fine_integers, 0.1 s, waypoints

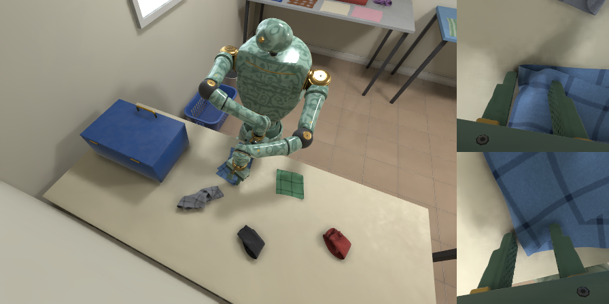R 442 66 15, 11 -1 -99, -4 -100 1, 36. L 643 44 16, 15 -7 -99, -33 -94 1, 36. Base. Camera 1087 205 960, -51 -23 -83, -43 90 1
44205,6639,1476,31247,-687,1762,3640,64276,4350,1589,30455,-5171,2543,3551,0,0,0

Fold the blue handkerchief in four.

44257,6651,1625,31248,-681,1763,3106,64245,4354,1564,30454,-5168,2540,2963,-41,42,-3
